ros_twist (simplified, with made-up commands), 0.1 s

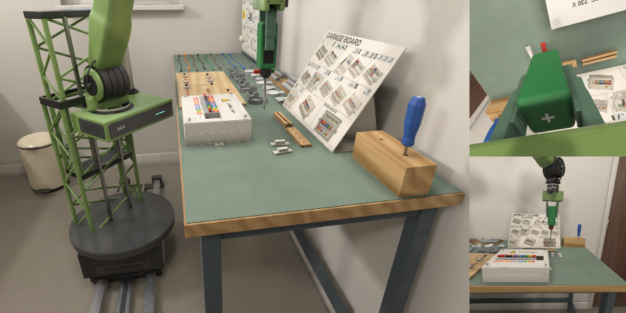R 768 -43 258, 0 0 -100, -69 72 0, 41. Base. Camera 1152 -794 377, -48 76 -45, 84 54 0

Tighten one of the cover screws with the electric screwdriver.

twist: {linear: {x: -0.151, y: -0.015, z: -0.030}, angular: {x: 0.00, y: 0.00, z: 0.00}}
gripper: {position: 0.033}
cmd_vel: {linear: {x: 0.000, y: 0.000}, angular: {z: 0.00}}
